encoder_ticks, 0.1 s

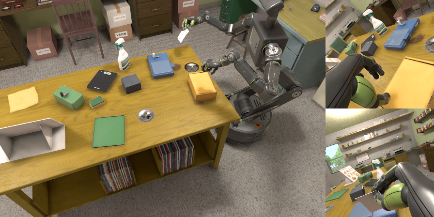R joints 19 42 4 107 79 -38 30, 558 -265 996, 46 83 -33, 85 -29 44, 0, tips 15 41 123, 24 48 125, 6 54 124, -10 43 56, -22 42 51. L joints 71 70 -53 127 71 -66 32, 457 219 967, 19 -9 -98, -88 42 -21, 39, tips 15 -20 125, 23 -74 126, 6 -74 125, -10 -40 66, -21 -39 59. Torso joints 312. Base. Camera 801 1511 2125, -1 -65 -76, -100 5 -3
2259,2526,2095,3262,2951,1616,2391,0,15,41,123,24,48,125,6,54,124,-10,43,56,-22,42,51,2856,2839,1440,3492,2852,1294,2412,39,15,-20,125,23,-74,126,6,-74,125,-10,-40,66,-21,-39,59,312,0,0,2048

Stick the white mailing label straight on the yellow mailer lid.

2259,2526,2095,3263,2950,1617,2391,0,17,49,120,22,43,123,6,49,121,-10,43,56,-21,42,51,2856,2840,1440,3492,2852,1295,2412,39,15,-20,125,23,-74,126,6,-74,125,-10,-40,65,-21,-39,59,312,-12,48,2038
